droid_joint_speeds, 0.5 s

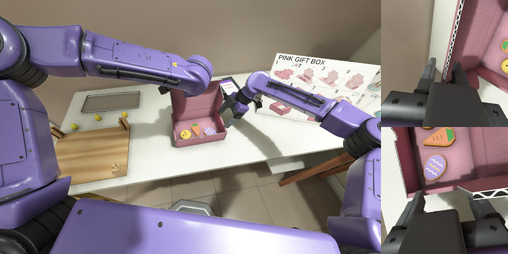R joints 92 36 77 82 -39 -81 -46, 544 -98 84, -13 41 -90, 95 30 0, 80. L joints 130 21 60 108 -77 -88 39, 558 80 245, 66 21 -72, -68 -22 -70, 32. Torso joints 715. Base. Head 7 56. Camera 117 10 619, 55 7 -83, 12 -99 0

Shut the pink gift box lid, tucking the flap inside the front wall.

[0.00, 0.00, 0.00, 0.00, 0.00, 0.00, 0.00, 0.15, 0.19, -0.15, 0.19, -0.14, 0.51, -0.22, -0.06, 0.44, -0.001, 0.000, 0.000, 0.000, 0.00, 0.00]
